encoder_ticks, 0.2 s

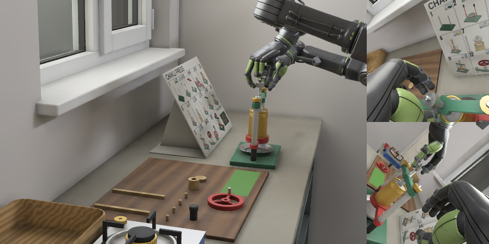R joints 53 31 -32 64 116 -84 -85, 554 -134 207, 11 59 -80, -15 80 58, 30, tips 15 25 124, 21 69 125, 4 70 125, -12 70 122, -28 72 109. L joints 107 11 -104 97 77 -105 133, 488 53 245, 3 3 -100, -62 -78 -4, 31, tips 15 -24 125, 24 -70 125, 6 -69 125, -10 -40 66, -22 -40 59. Torso joints 407. Base. Camera -393 1657 588, 57 -78 -25, -80 -60 2
2656,2399,1679,2773,3367,1097,1085,30,15,25,124,21,69,125,4,70,125,-12,70,122,-28,72,109,3271,2168,859,3147,2926,857,3562,31,15,-24,125,24,-70,125,6,-69,125,-10,-40,66,-22,-40,59,407,0,0,2048

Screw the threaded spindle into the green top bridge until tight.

2655,2398,1678,2773,3367,1098,1085,30,15,25,124,21,70,125,4,70,125,-12,70,122,-28,72,109,3318,2083,775,3012,3101,839,3717,31,15,-24,124,24,-70,125,6,-69,125,-10,-40,66,-21,-40,59,407,0,0,2048
